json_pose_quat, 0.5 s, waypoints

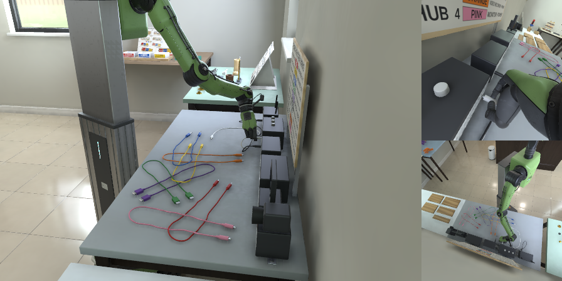R 324 -524 33, 21 -17 -96, -84 -53 -9, 0, tips 18 36 106, 19 56 108, 7 46 63, -10 43 55. Base. Camera -927 -1231 663, 72 56 -41, 61 -79 0
{"arm": {"position": [0.324, -0.524, 0.033], "rotation": [0.023, 0.865, -0.483, 0.134], "gripper": 0.000, "thumb": [0.018, 0.036, 0.106], "index": [0.019, 0.056, 0.108], "middle": [0.007, 0.046, 0.063], "ring": [-0.010, 0.043, 0.055]}, "base": [0.000, 0.000, 0.000]}

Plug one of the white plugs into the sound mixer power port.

{"arm": {"position": [0.330, -0.530, 0.034], "gripper": 0.001, "thumb": [0.021, 0.054, 0.095], "index": [0.023, 0.038, 0.095], "middle": [0.007, 0.045, 0.062], "ring": [-0.010, 0.043, 0.056]}}
